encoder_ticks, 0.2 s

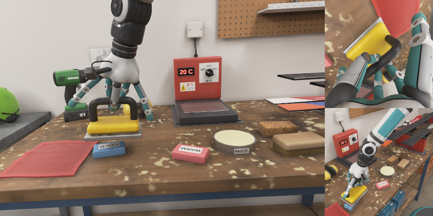R joints -4 50 90 6 17 36, 746 52 144, 40 5 -92, 73 -63 28, 0, tips 0 -6 145, 100 -32 139, 5 4 146, -5 3 148, -100 -32 139. Torso joints 875. Camera 260 342 288, 69 -67 -28, -71 -70 -6
2008,2613,3075,2120,2237,2461,0,0,-6,145,100,-32,139,5,4,146,-5,3,148,-100,-32,139,875

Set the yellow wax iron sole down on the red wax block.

2039,2556,3175,2252,2204,2265,34,0,25,119,93,-30,143,-13,-19,122,18,-23,121,-93,-30,143,875
